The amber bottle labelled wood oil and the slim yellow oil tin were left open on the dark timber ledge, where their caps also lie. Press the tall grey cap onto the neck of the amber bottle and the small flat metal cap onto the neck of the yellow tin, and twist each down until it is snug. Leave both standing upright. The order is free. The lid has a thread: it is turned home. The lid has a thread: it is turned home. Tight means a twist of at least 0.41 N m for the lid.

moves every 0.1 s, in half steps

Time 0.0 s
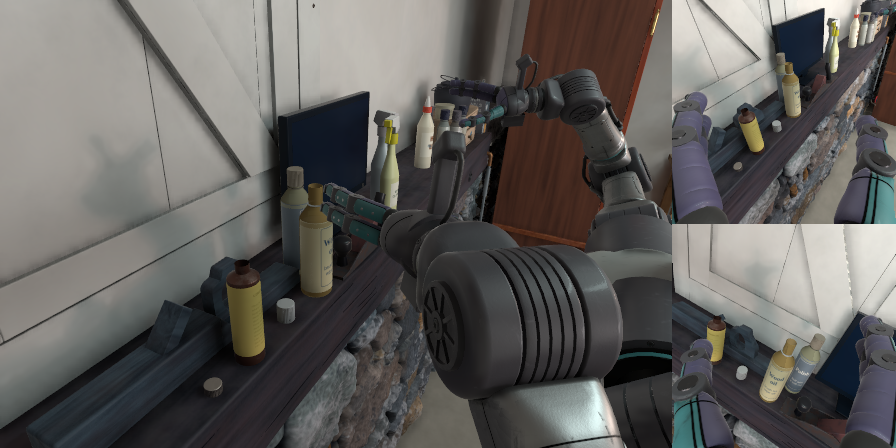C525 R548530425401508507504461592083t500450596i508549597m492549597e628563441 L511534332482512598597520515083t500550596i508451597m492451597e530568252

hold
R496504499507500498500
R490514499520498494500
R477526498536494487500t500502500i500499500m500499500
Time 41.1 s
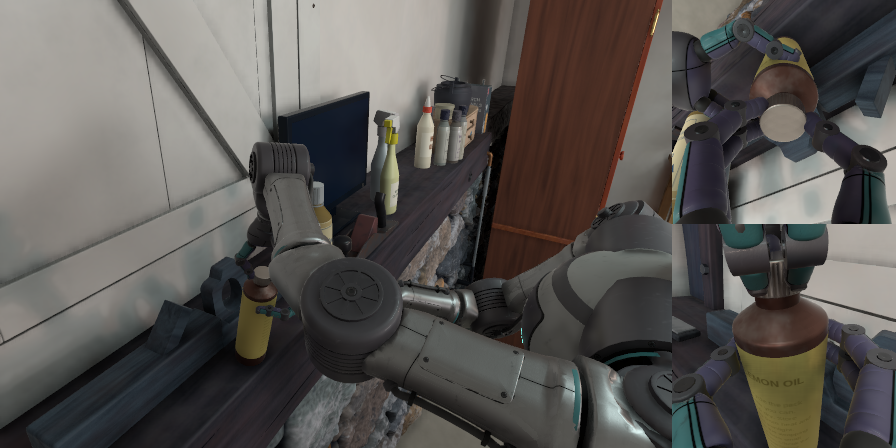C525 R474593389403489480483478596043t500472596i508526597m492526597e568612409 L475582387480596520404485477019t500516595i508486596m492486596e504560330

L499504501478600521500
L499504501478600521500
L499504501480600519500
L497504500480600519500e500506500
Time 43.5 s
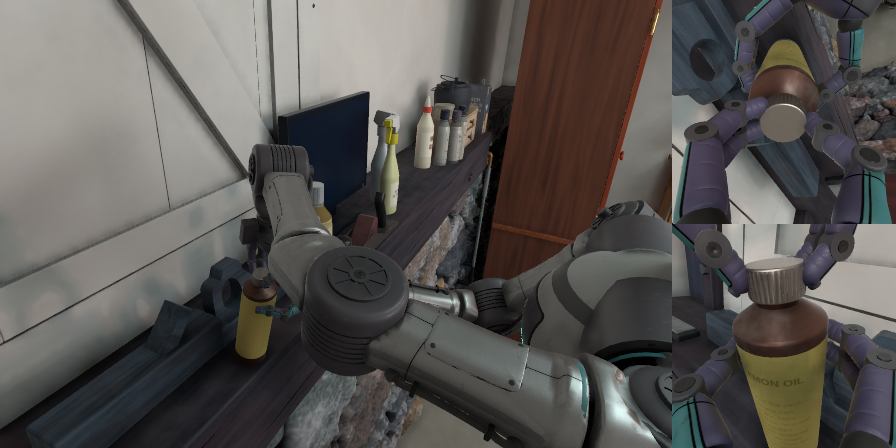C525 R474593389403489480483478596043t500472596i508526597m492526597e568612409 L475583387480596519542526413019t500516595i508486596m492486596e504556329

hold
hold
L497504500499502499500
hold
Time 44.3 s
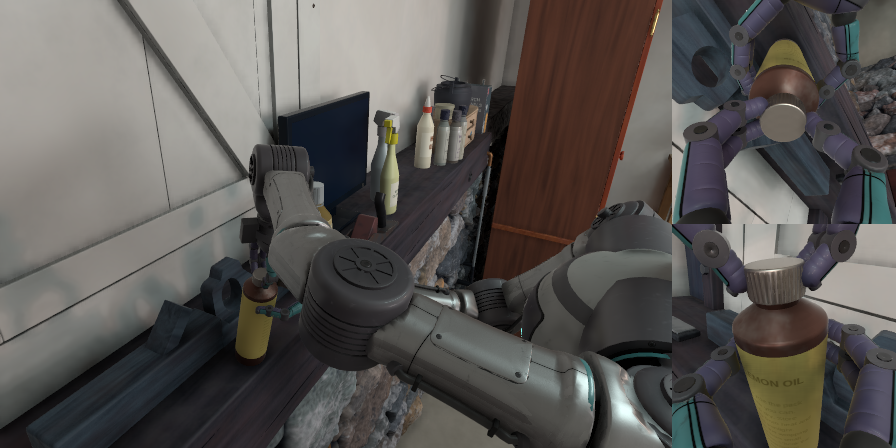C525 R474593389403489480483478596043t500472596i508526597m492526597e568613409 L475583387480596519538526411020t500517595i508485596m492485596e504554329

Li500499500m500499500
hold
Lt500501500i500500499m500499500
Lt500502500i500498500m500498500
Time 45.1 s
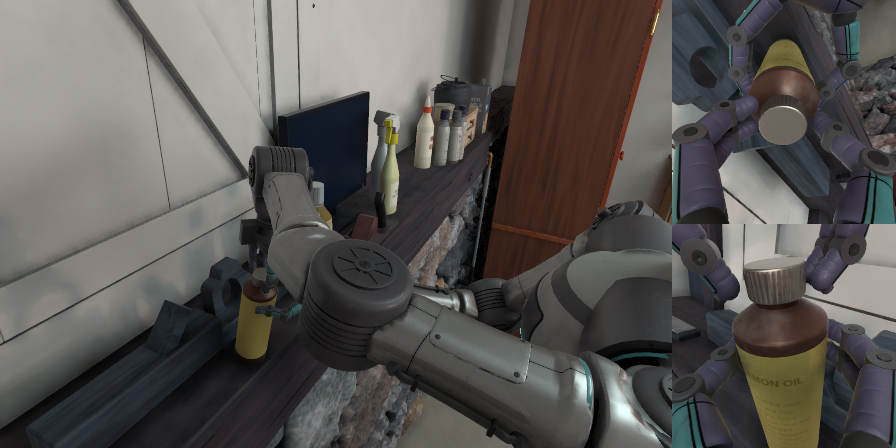C525 R474593389403489480483478596043t500472596i508526597m492526597e568613409 L475583387480596519538525411031t500522595i508479596m492480596e504554329

L500498500508458491500t500501501
L500496500516422485500i500499501m500498501
L500496500520404481500
L500498500520402481500m500499500
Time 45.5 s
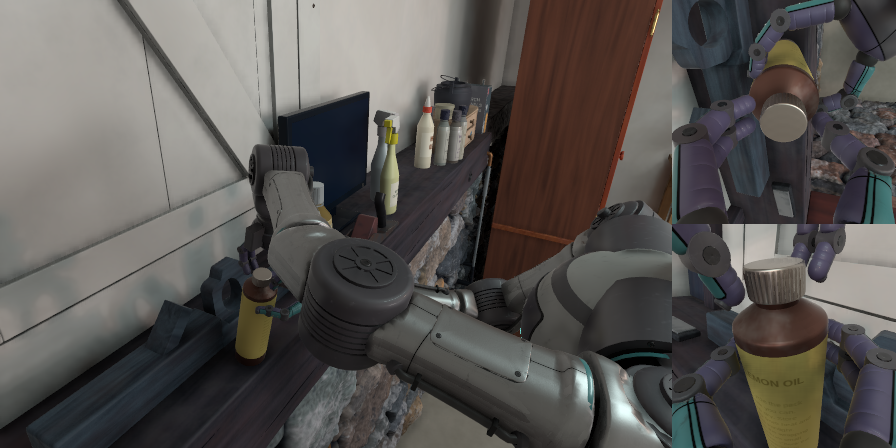C525 R474593389403489480483478596043t500472596i508526597m492526597e568613409 L475583387480596519583527451034t500523596i508478597m492478597e504554329

L500500500519402479500
L501500501520402478500
L500500500520402481500
L500500500520400481500
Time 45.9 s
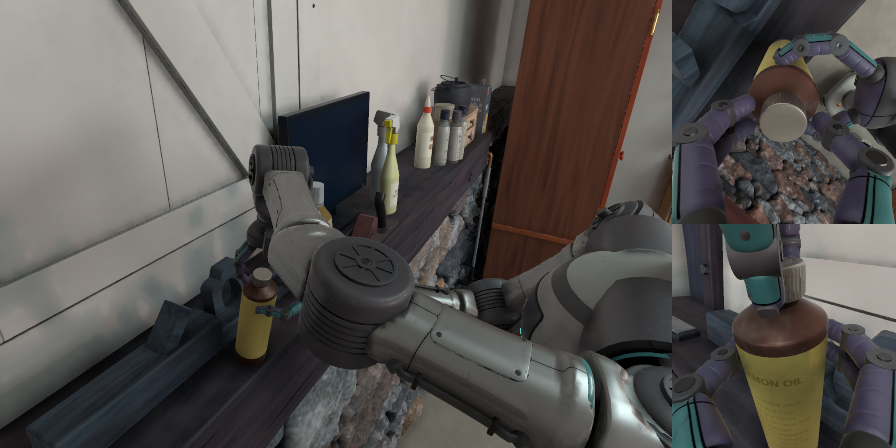C525 R474593389403489480483478596043t500472596i508526597m492526597e568613409 L475583387480596519596515525033t500523596i508478597m492478597e504554329

L500500500520400481500
L500500500518408481500
L500498500511444488500
L500498500504480496500
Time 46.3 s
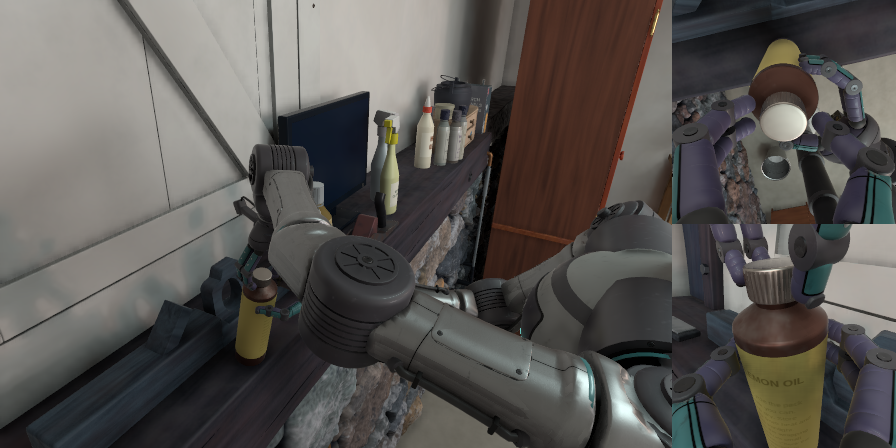C525 R474593389403489480483478596043t500472596i508526597m492526597e568613409 L475583387480596519570500571033t500523596i508478597m492478597e504553329

hold
hold
L499500501
Lt500498500i500502500m500501500
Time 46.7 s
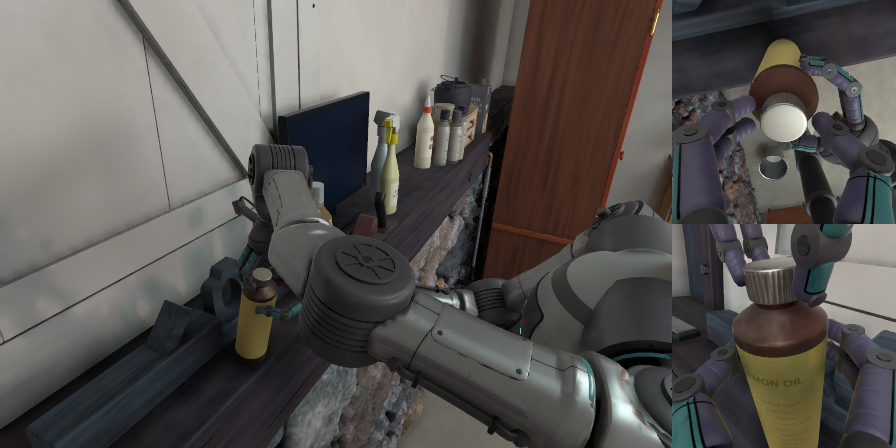C525 R474593389403489480483478596043t500472596i508526597m492526597e568613409 L475583387481596519570500572033t500523596i508478597m492478597e505553329

Lt500495500i500505500m500505500
Li500505500
Lt500495500i500506500m500505500
Lt500495500i500506500m500505500
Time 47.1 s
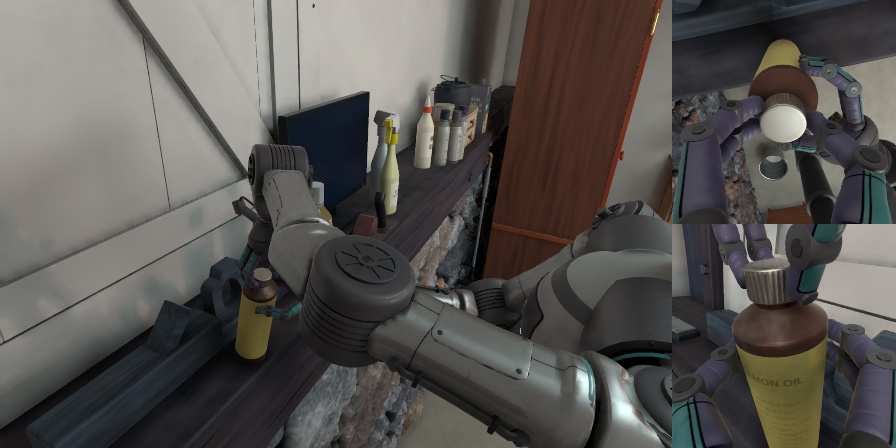C525 R474593389403489480483478596043t500472596i508526597m492526597e568613409 L475583387481596519570500572024t500518596i508483597m492483597e505553329

Lt500499500i500506500m500504500
Lt500498499i500502499m500501500
Lt500487495i500510496m500509497
Lt500475488i500518492m500517493
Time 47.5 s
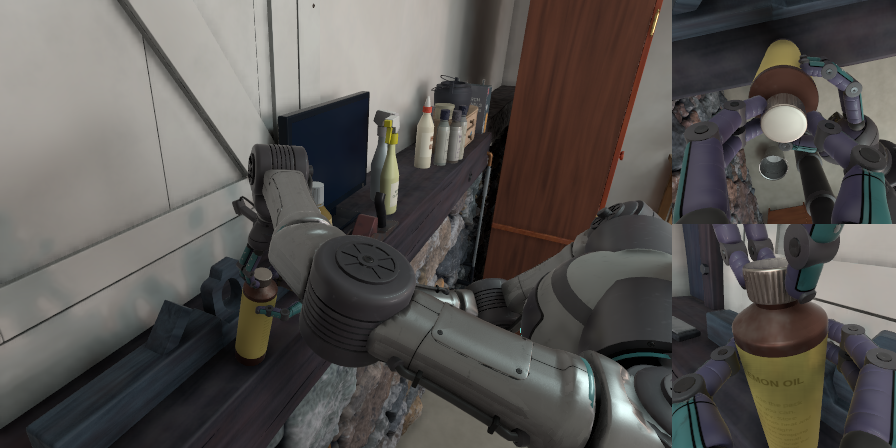C525 R474593389403489480483478596043t500472596i508526597m492526597e568613409 L475583387481596519570500572021t500517596i508485597m492484596e505553329

Lt500470481i500524488m500523489
L500500500500504500500t500471482
L500500500496518504500m500523489
L500500500493532507500t500473483
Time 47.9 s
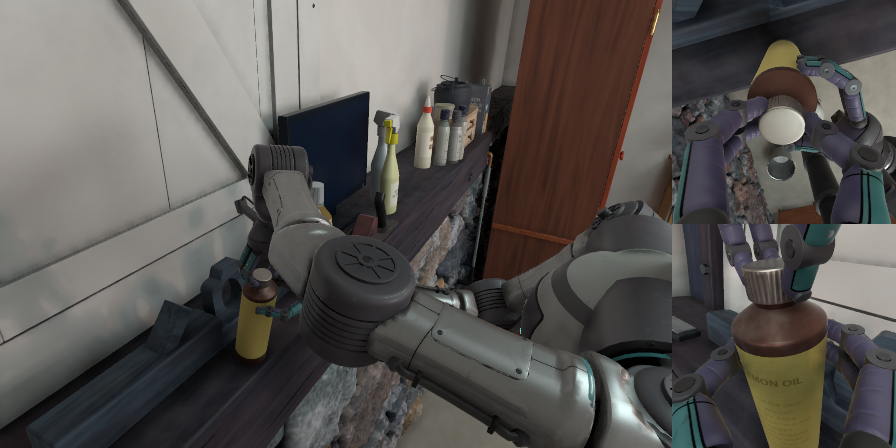C525 R474593389403489480483477596043t500472596i508526597m492526597e568613409 L475583387480596519576503565019t500515595i508486596m492484596e505553329

L500500500495530506500
L500500500496522504500
L500500500497514503500
hold
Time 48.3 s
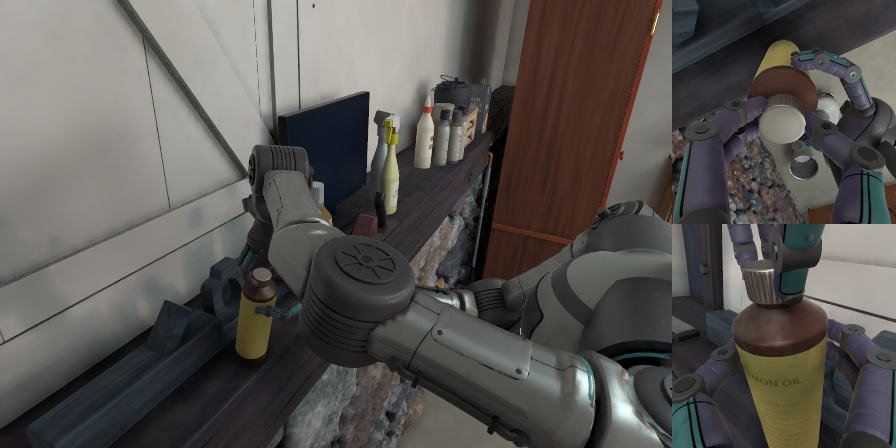C525 R474593389403489481483478596043t500472596i508526597m492526597e568613409 L475583387480596519584507553019t500515595i508486596m492485596e505553329

hold
L500500500497514503500
L500500500495528506500
L500498500496522504500
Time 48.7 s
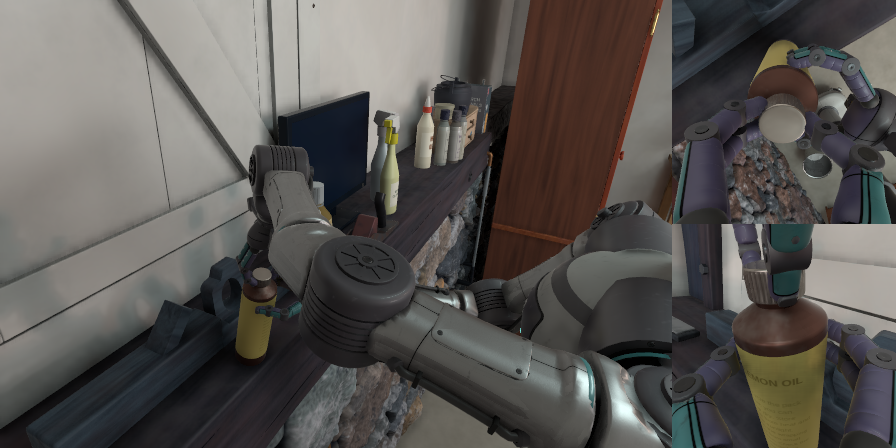C525 R474593389403489481484478596043t500472596i508526597m492526597e568613409 L475583387480596519590510543018t500515595i508485596m492485596e504553329

hold
hold
hold
hold
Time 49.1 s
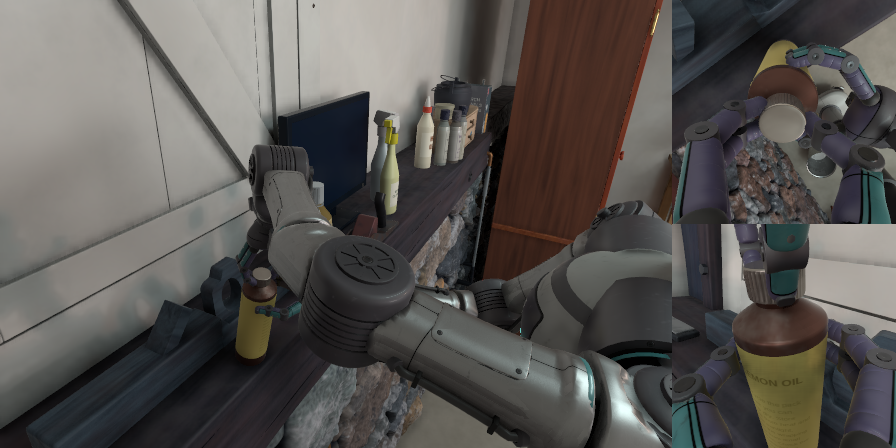C525 R474593389402489481484478596043t500472596i508526597m492526597e568613409 L475583387480596519590510542018t500515595i508485596m492485596e504553329

hold
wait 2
L501498501499510501500
L501498501497518503500
L501498501497514503500
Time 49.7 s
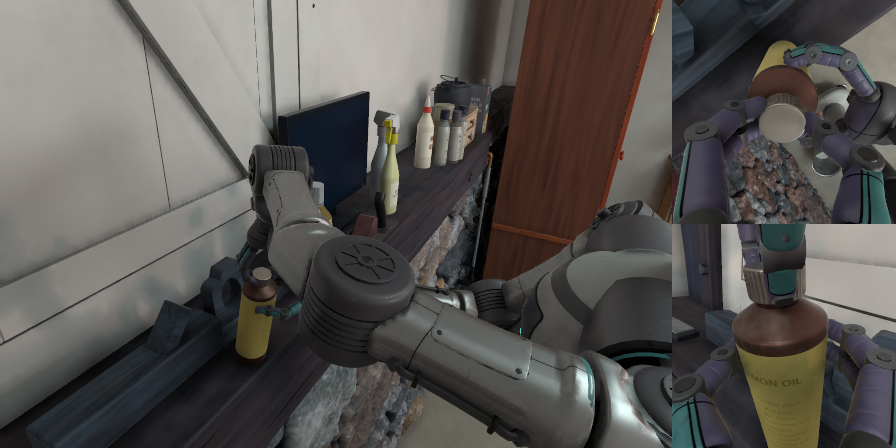C525 R474593390402489481484478596043t500472596i508526597m492526597e568613409 L475583387480596519593512536018t500515595i508485596m492485596e505553329

L500498500
hold
hold
L500498503497510503500
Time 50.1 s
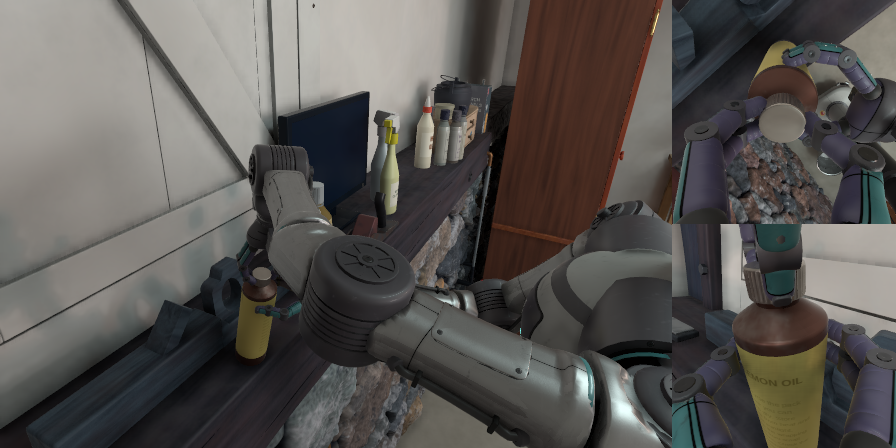C525 R474593390402489481484478596043t500472596i508526597m492526597e568613409 L475583387480596519593512534018t500515595i508485596m492486596e505553329

L500498503496518504500
L501498501497514503500
L500498500
L500498500500504500500
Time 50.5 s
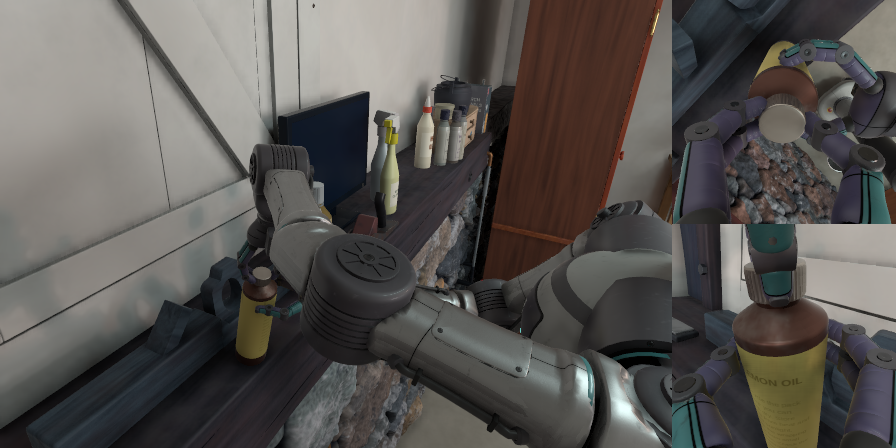C525 R474593390402489481484478596043t500472596i508526597m492526597e568613409 L475583388480596519595515526019t500515595i508485596m492485596e505553329

hold
hold
L500498500499510501500
L500498500497518503500
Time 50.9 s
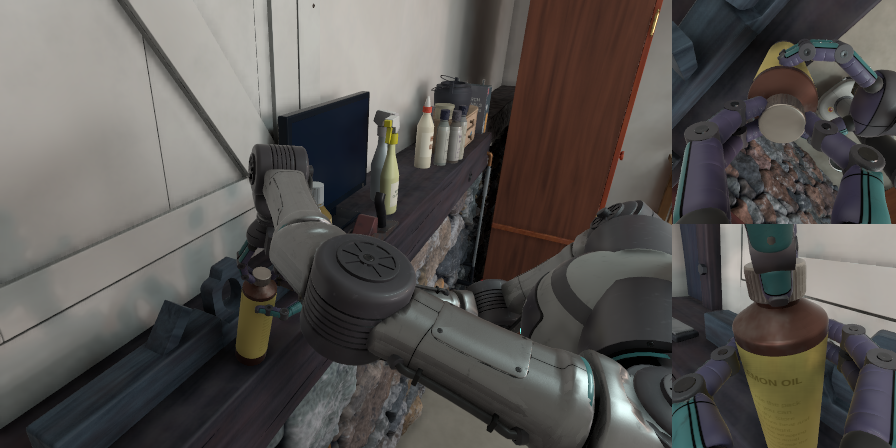C525 R474593390402489481484478596043t500472596i508526597m492526597e568613409 L475583388480596519596515523019t500515595i508485596m492485596e505553329

L500498500497514503500
hold
L501498501
hold
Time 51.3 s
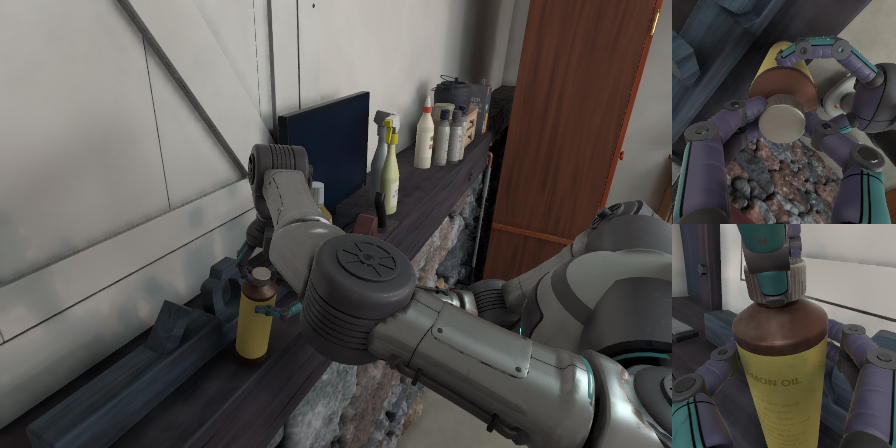C525 R474593390402489481484478596043t500472596i508526597m492526597e568613408 L475583388480596519597516518019t500515595i508485596m492485596e505553330

L501498501500504500500
L500498500497512503500
L500498500496520504500
hold
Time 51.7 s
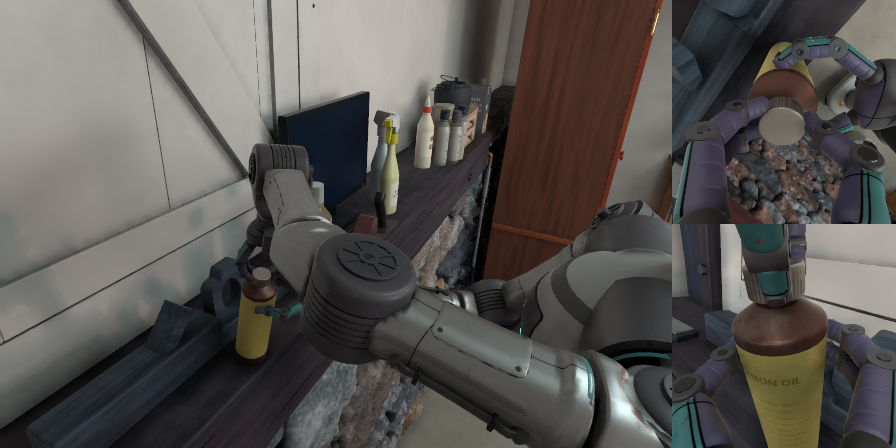C525 R474593389402489481484478596043t500472596i508526597m492526597e568613408 L475583388480596519598518511018t500515595i508488596m492484596e505553330

Lt500473484i500520491m500524488
L501498499500502500500
hold
hold
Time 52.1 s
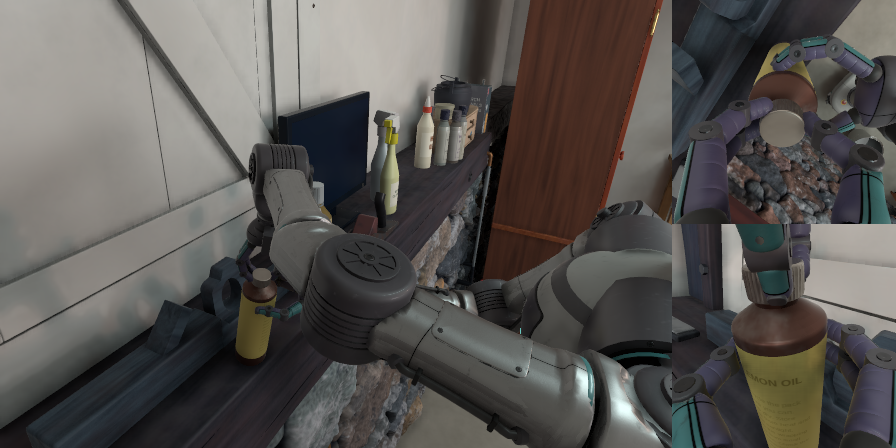C525 R474593389403489481484478596043t500472596i508526597m492526597e568613409 L475583388480596519598518509017t500515595i508488596m492484596e505553330

Lt500479489i500515493m500519492
Lt500492497i500505498m500507498
Lt500501500i500499500m500499500
hold
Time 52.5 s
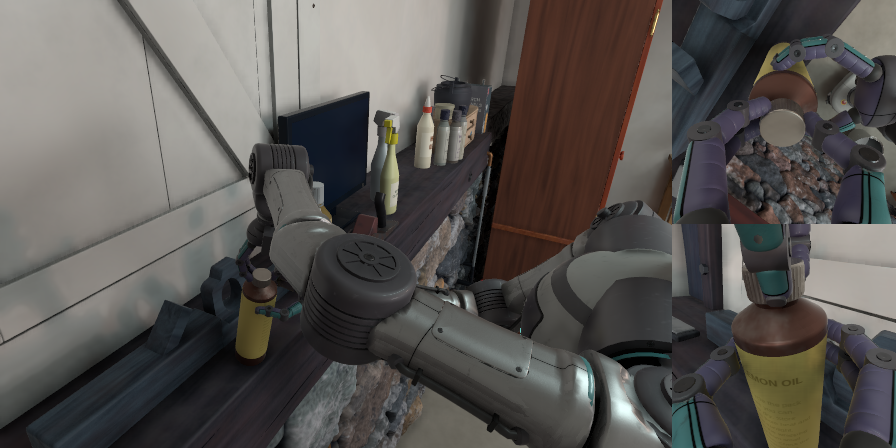C525 R474593389403489481484477596043t500472596i508526597m492526597e568613409 L475583388480596519598518509020t500516595i508487596m492483596e505553329

L500500500
Lt500500499i500499500m500499500
Lt500502500i500498500m500497500
Lt500505500i500493500m500495500
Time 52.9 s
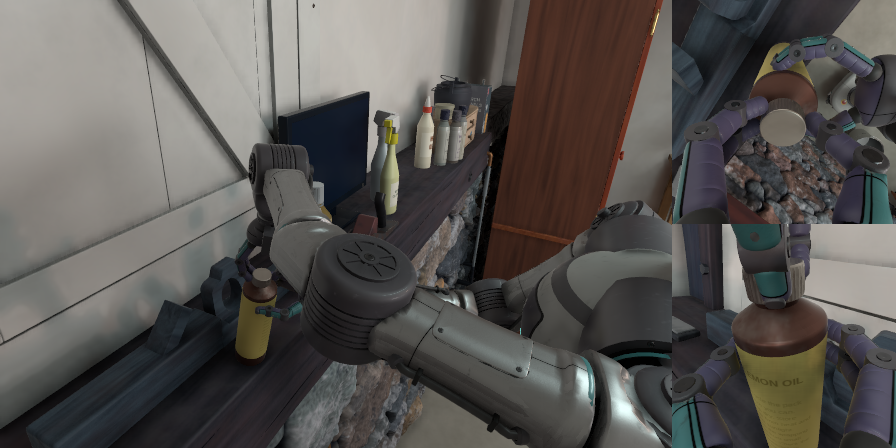C525 R474593389403489480483477596043t500472596i508526597m492526597e568613409 L475583388480596519598518509024t500518595i508485596m492482596e505553330

Lt500506500m500496500
Lt500503500m500498500
L500500500500498500500
L498500496503488497500
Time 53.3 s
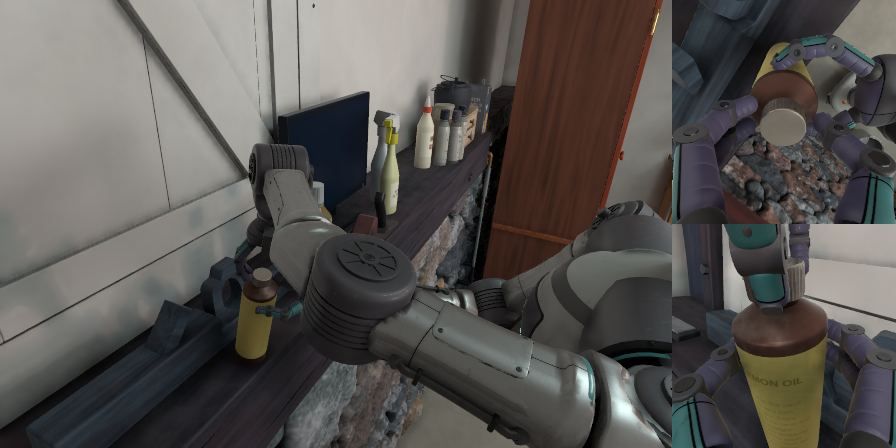C525 R474593389403489480483478596043t500472596i508526597m492526597e568613409 L475583388480596519598518509033t500523595i508479596m492478596e505553330

L498500493504478496500i500499500
L500500494503482497500
L500500497501494499500
hold
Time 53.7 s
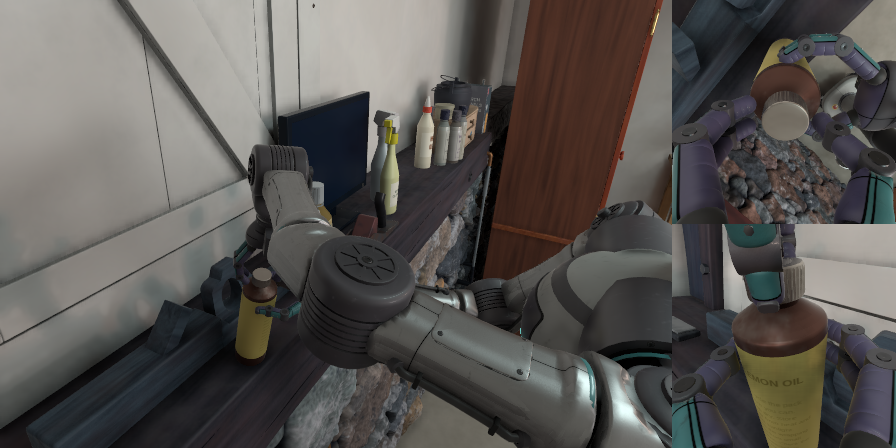C525 R474593389403489480483478596043t500472596i508526597m492526597e568613409 L475583387480596519597516520033t500523595i508478596m492478596e504553328

hold
hold
L501500501
L503500503i500501500m500501500
Lt500496500i500505500m500505500
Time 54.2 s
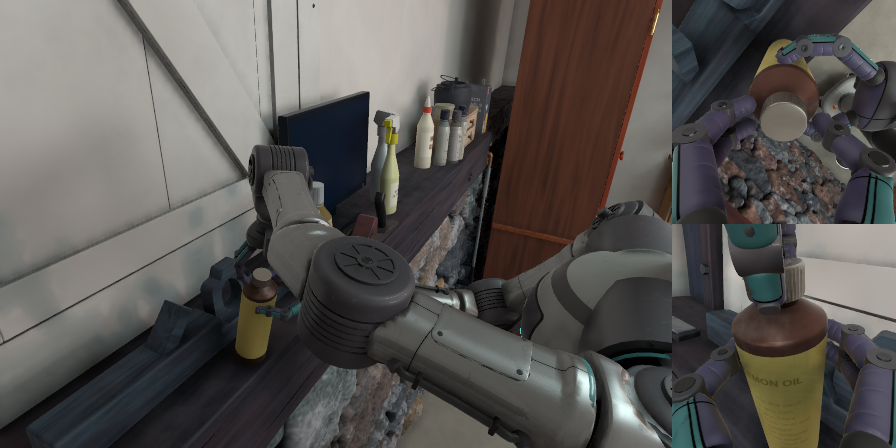C525 R474593389403489480483478596043t500472596i508526597m492526597e568613409 L475583387480596519597516520033t500523595i508478596m492478596e504553328

hold
Li500505500m500505500
Lt500496500i500504500m500504500
Li500505500m500504500
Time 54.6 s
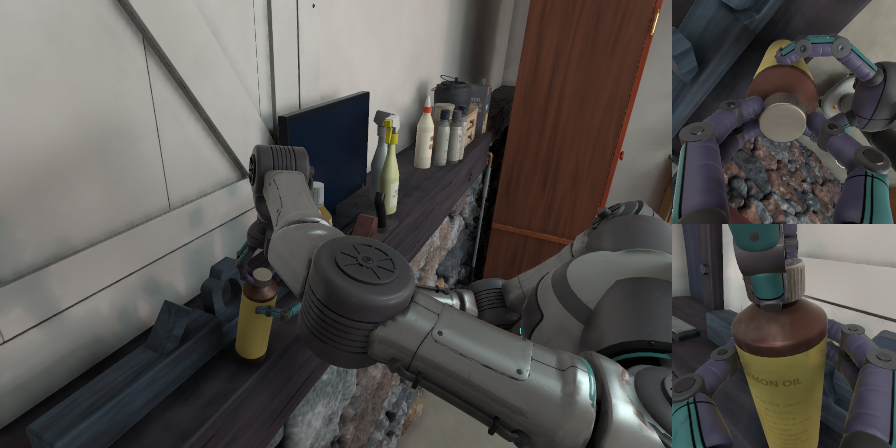C525 R474593389403489480483478596043t500472596i508526597m492526597e568613409 L475583387480596519597516520024t500519595i508483597m492483597e504553328

Lt500496501i500499500m500502500
Lt500490497i500508497m500508497
Lt500479490i500517493m500517493
Lt500472483i500524489m500523489
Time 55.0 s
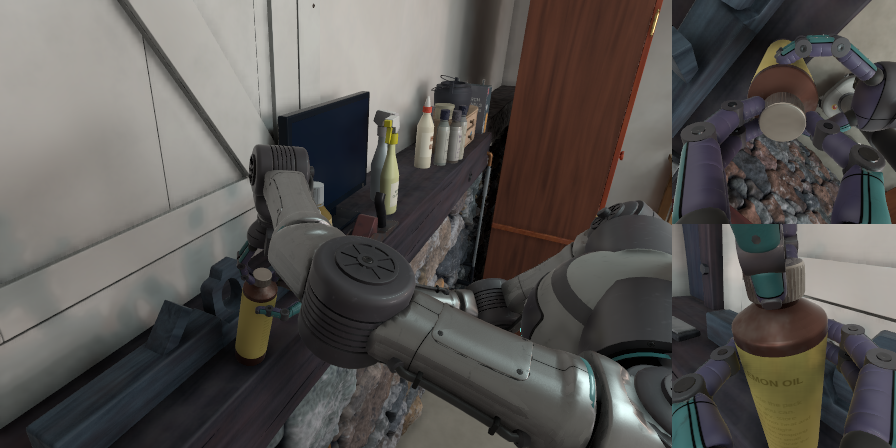C525 R474593389403489480483478596043t500472596i508526597m492526597e568613409 L475583387480596519597516520020t500516596i508484596m492485596e504553328

L500498500500502500500t500474484
L500498500496518504500t500473484i500524489m500523490
L500498503493534507500t500474484m500523489
L500498503493534507500t500476486i500523490m500520491
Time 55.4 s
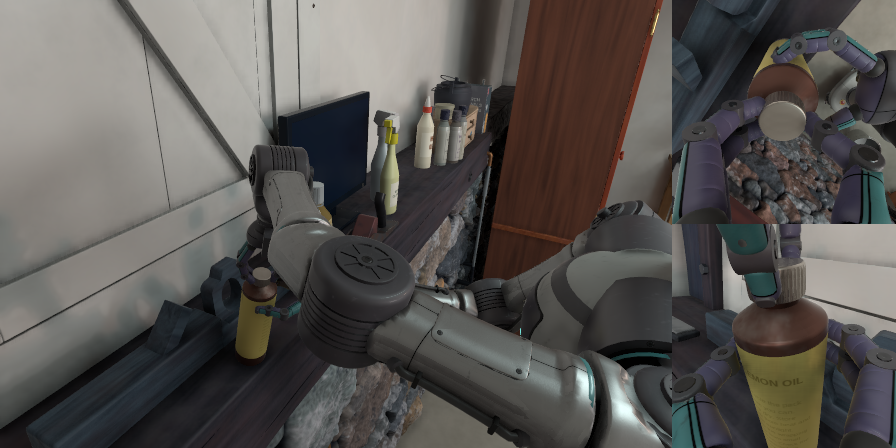C525 R474593390403489481483478596043t500472596i508526597m492526597e568613409 L475583387480596519598519507019t500515595i508484596m492486596e504553329

L501498501496526504500t500475485m500521490
L501498501497514503500t500474484i500524489m500521490
Li500525488
Ri500472490m500472490 L501498501500502500500
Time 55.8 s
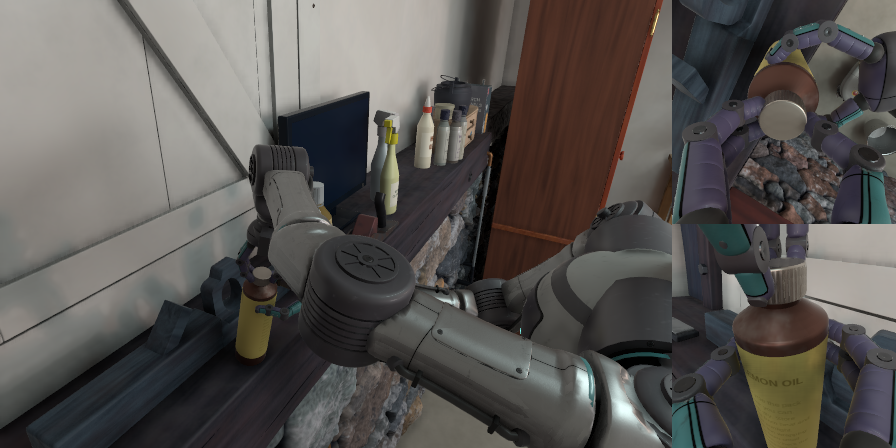C525 R474593390402489481484478596043t500472596i508526597m492526597e568613409 L475583387480596519598521495018t500515595i508484596m492487596e505553329

hold
L501498501500504500500
L502498504497516503500
L502498507495528506500
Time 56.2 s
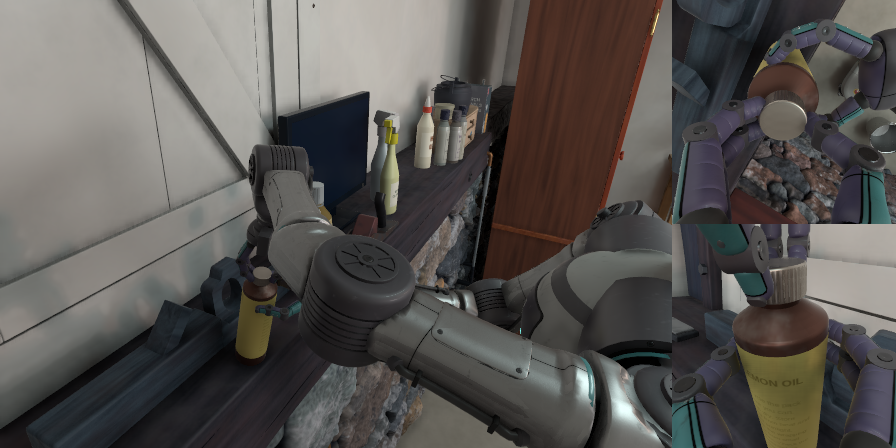C525 R474593390402489481484478596043t500472596i508526596m492526596e568613409 L475583387480596519597522490018t500515595i508485596m492486596e505553329

L502498507496522504500
L502498504
hold
L501498501500502500500
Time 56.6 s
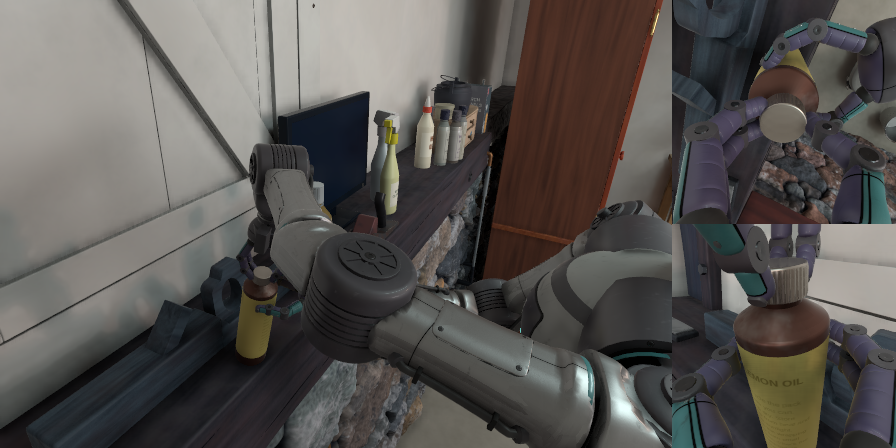C525 R474593390402489481484478596043t500473596i508527596m492526596e568613409 L475583388480596519595523481018t500515595i508485596m492486596e505553330

L501498501500504500500i500523489
L501498501497514503500
L500498500496524504500
L501498501497520503500
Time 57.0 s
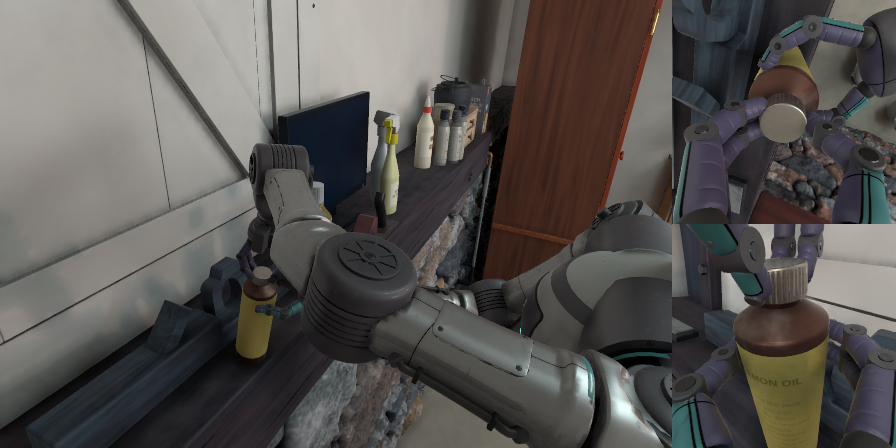C525 R474593390402489481484478596043t500472596i508527596m492526596e568613409 L475583388480596519593525472019t500516595i508485596m492486596e505553330

hold
hold
L501498499497514503500
L501498499496522504500
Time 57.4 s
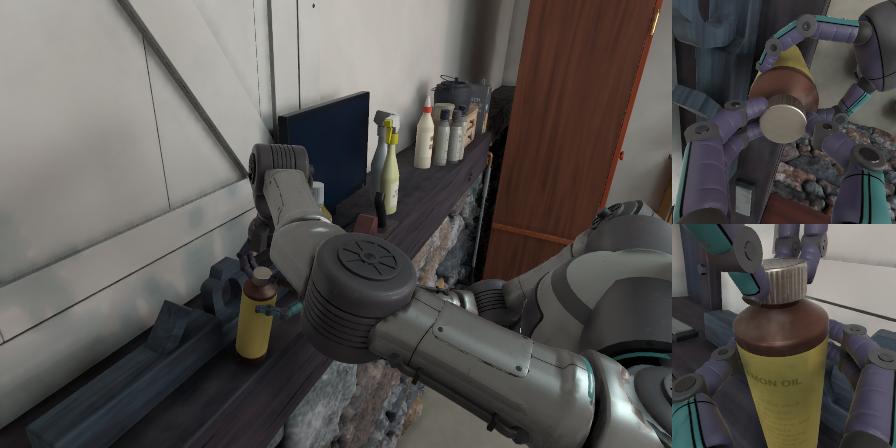C525 R474593390402489481484478596043t500472596i508526596m492526596e568613409 L475583388480596519591525466019t500516595i508486596m492486596e505553329

L500500500497516503500
Lt500473483i500519491m500524488
hold
hold
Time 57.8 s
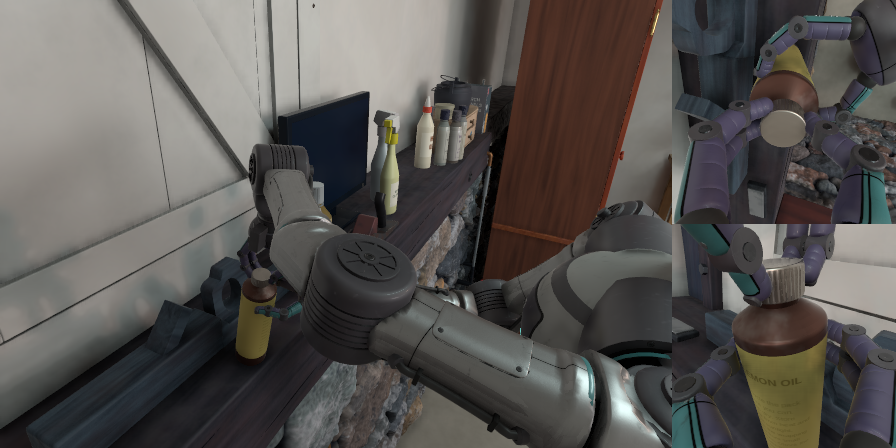C525 R474593389402489481484478596043t500472596i508526596m492526596e568613409 L475583388480596519588526460018t500515595i508488596m492485596e505553330

hold
hold
L499500499
hold
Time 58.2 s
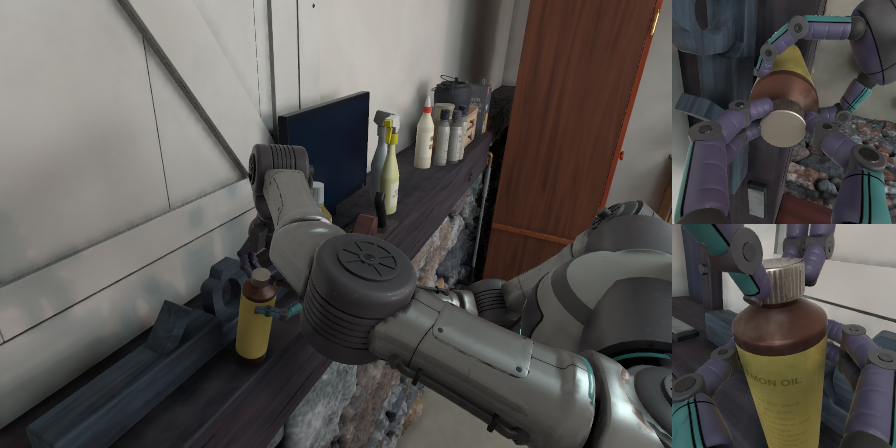C525 R474593389402489481484477596043t500472596i508526596m492526596e568613409 L475583388480596519588526460018t500515595i508488596m492485596e505553329

hold
Lt500479489i500514494m500519492
Lt500492497i500505498m500507498
Lt500501500i500499500m500500501
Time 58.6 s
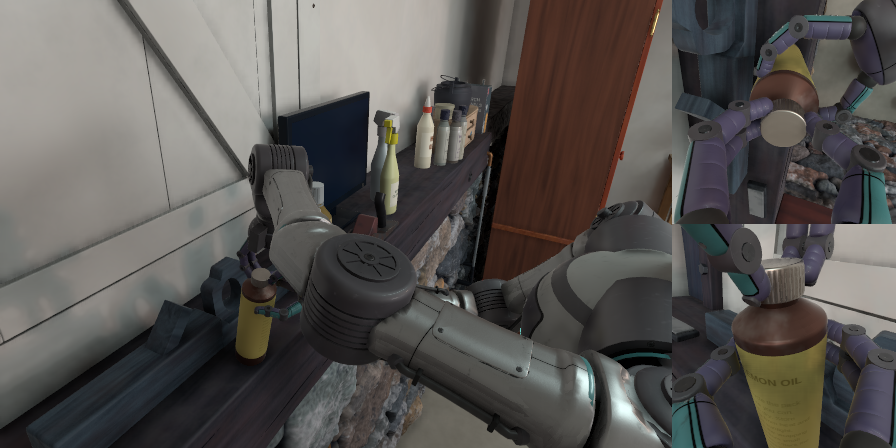C525 R474593389402489481484477596043t500472596i508526596m492526596e568613409 L475583388480596519588526460019t500516595i508488596m492485597e505553329

Lm500499500
Lm500499500
Lt500499500i500499500
Lt500502500i500497500m500497500
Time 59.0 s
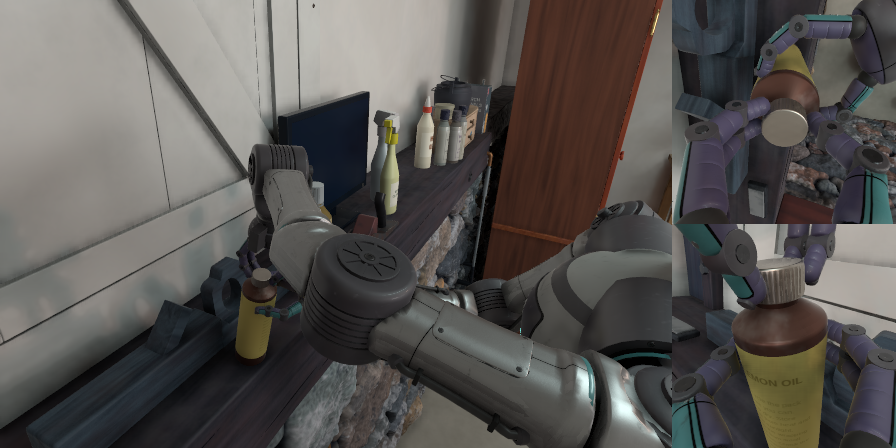C525 R474593389403489481483477596043t500472596i508526596m492526596e568613409 L475583388480596519588526460023t500519595i508486596m492483597e505553329

Lt500505500i500492500m500495500
Lt500506500
Li500494501
L500500500500496500500t500501501
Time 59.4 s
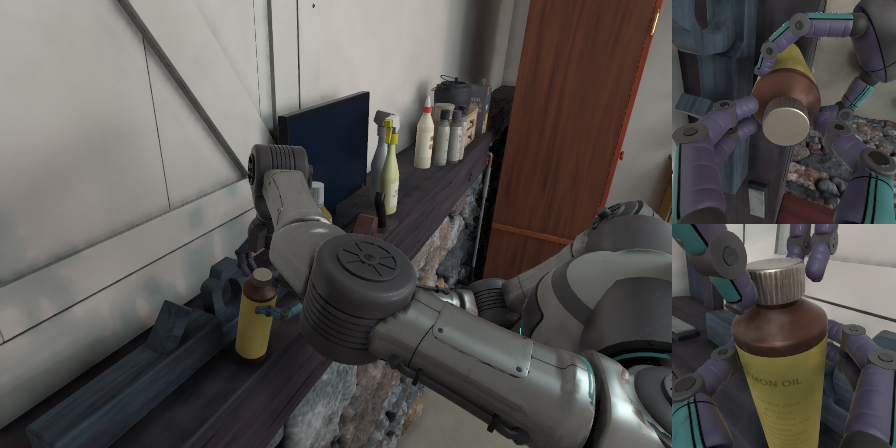C525 R474593389403489480483477596043t500472596i508526596m492526596e568613409 L475583388480596519588526459034t500524596i508479596m492479597e505553329

L501500499505468494500m500499500
L500500497512436487500
L500500497516422485500t500499500
L501500499518422484500
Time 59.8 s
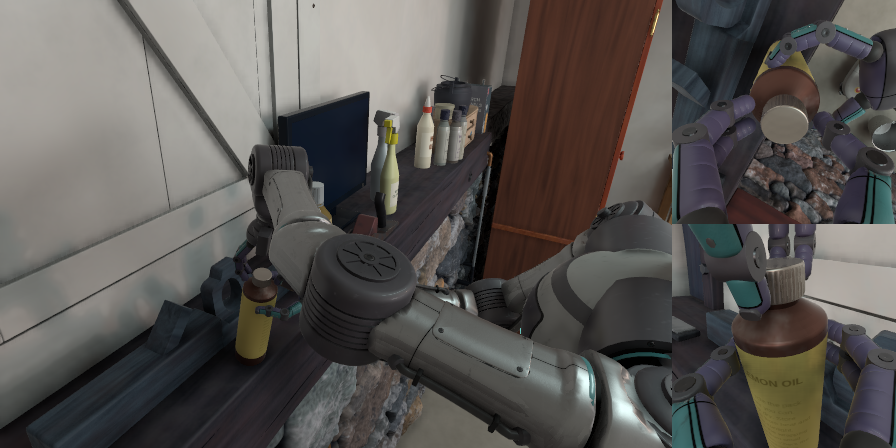C525 R474593389403489480483477596043t500472596i508526596m492526596e568613409 L475583387480596519598521499034t500523596i508478597m492478597e505553329

L500500500516422482500
L500500500514426485500
L500500500508454491500
hold
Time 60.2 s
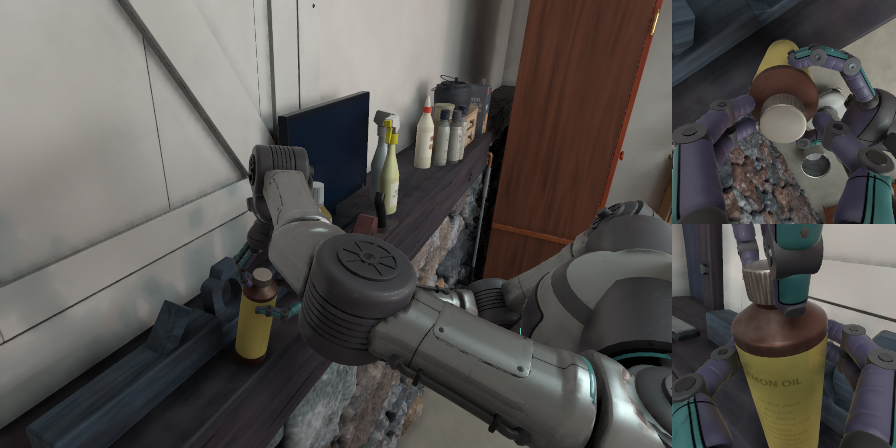C525 R474593389403489480483477596043t500472596i508526596m492526596e568613409 L475583387480596519588509547034t500523596i508478597m492478597e505553329

hold
L500500500500500500500t500498500i500502500m500502500
Lt500495500i500505500m500505500
Lt500495500i500505500m500505500
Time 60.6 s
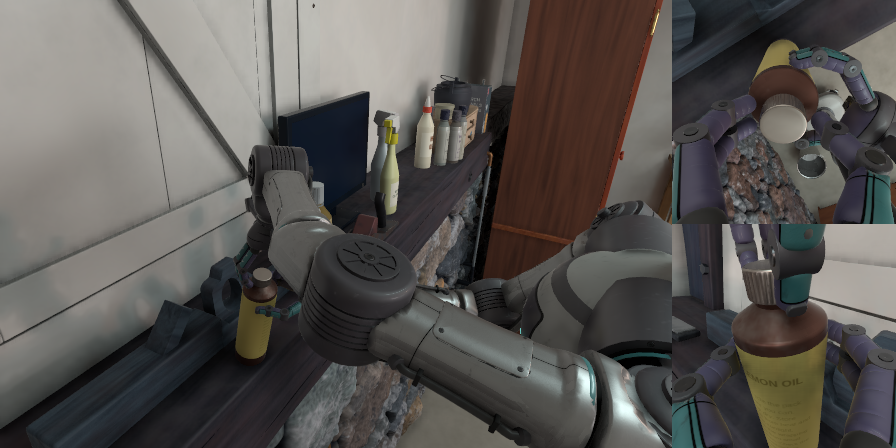C525 R474593389403489480483477596043t500472596i508526596m492526596e568613409 L475583387481596519587508548031t500521596i508479597m492480597e505553329

Lt500495500i500506500m500505500
Lt500494500i500506500m500505500
Lt500494500i500506500m500505500
Lt500494498i500505499m500504499
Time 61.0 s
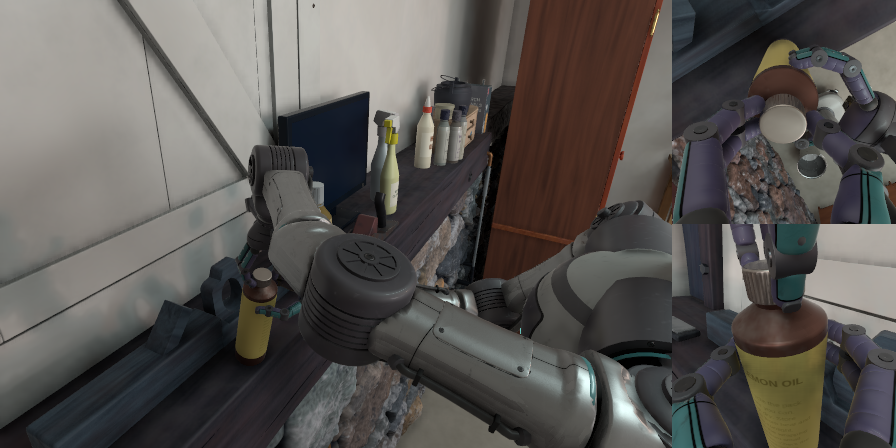C525 R474593389403489480483477596043t500472596i508526596m492526596e568613409 L475583387481596519587508548022t500517597i508484598m492484597e505553329

Lt500483492i500513495m500513495
Lt500473484i500521490m500522490
Lt500471481i500524488m500524488
L500498500499504501500t500471482i500524488m500524488
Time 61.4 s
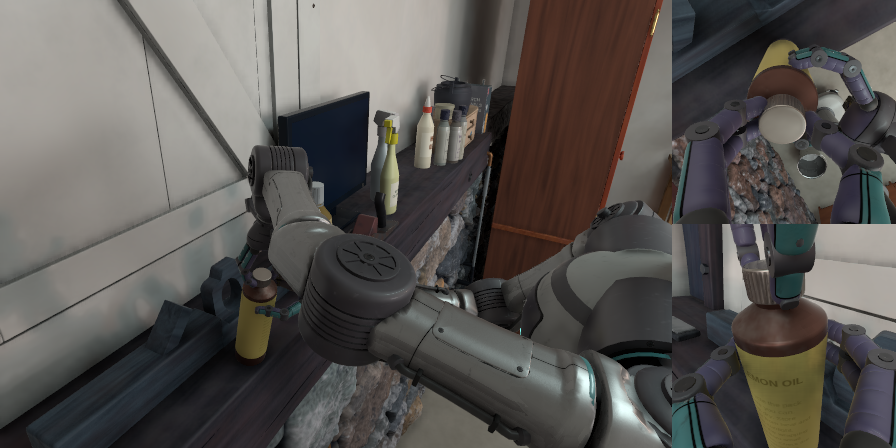C525 R474593389403489480483478596043t500472596i508526596m492526596e568612409 L475583387481596519587508548019t500515596i508485597m492485597e505553329

L500498500495528506500
L500498500490552510500
L500498500490550510500
L500498500493538507500
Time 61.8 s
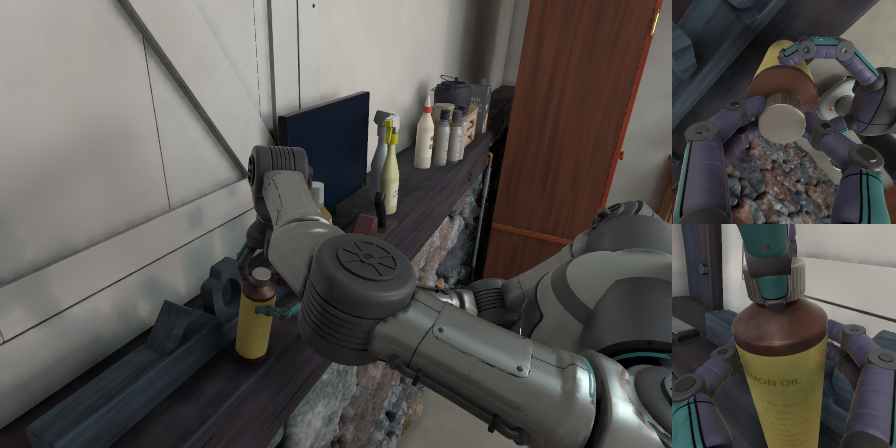C525 R474593390403489481484478596043t500472596i508526596m492526596e568613409 L475583387480596519597516521018t500515596i508485597m492486596e505553329

L500498500496522504500
hold
hold
Li500526487m500521490
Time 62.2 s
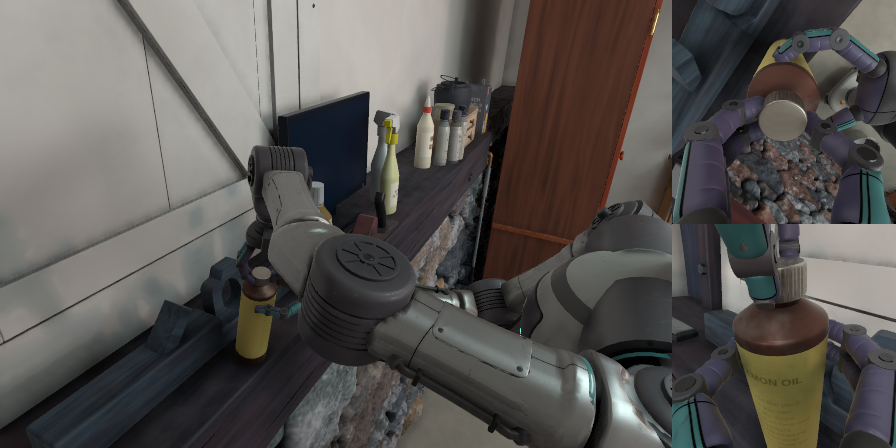C525 R474593390402489481484478596043t500472596i508526596m492526596e568613409 L475583387480596519598518511018t500515595i508484597m492487596e505553329

L501498501500502500500
L501498501497516503500
L502498504495526506500
L502498504496520504500
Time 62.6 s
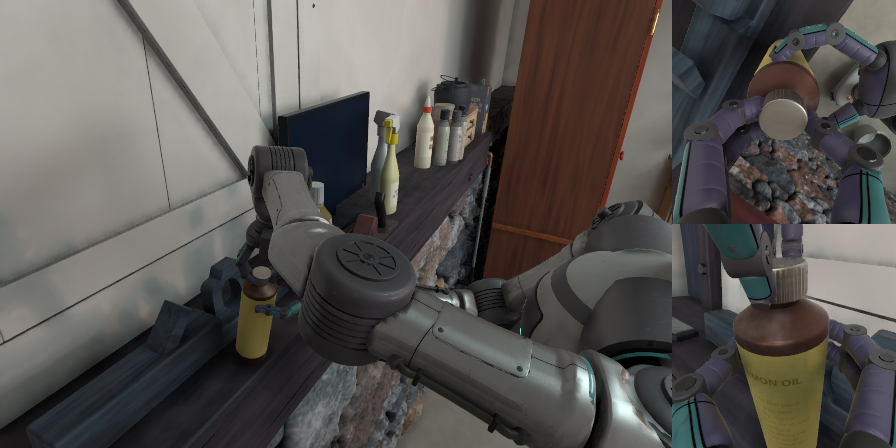C525 R474593390402489481484478596043t500473596i508527596m492526596e568613409 L475583387480596519598520501018t500515595i508484597m492488596e505553329

hold
Li500526486m500519491
hold
L503498503500504500500
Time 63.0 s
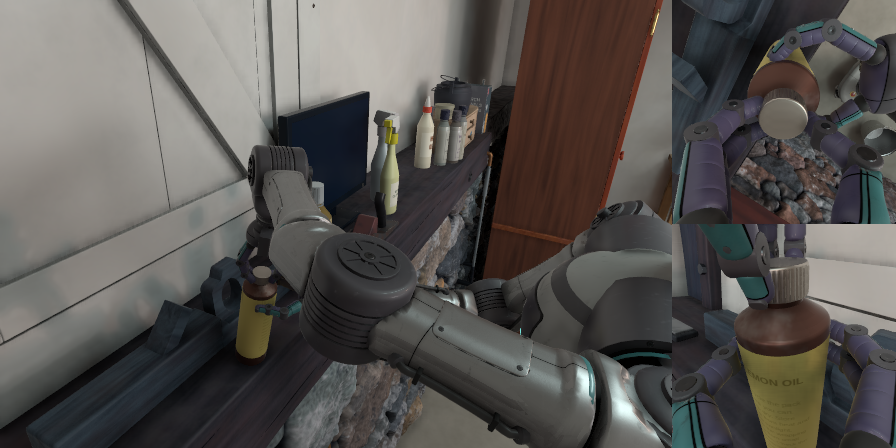C525 R474593390402489481484478596043t500473596i508527596m492527596e568613409 L475583387480596519598521497018t500515595i508484597m492488596e505553329

L503498506497514503500
L502498507496524504500
L503498506499518504500
Rt500528490i500469491m500470490 Li500527486m500516492
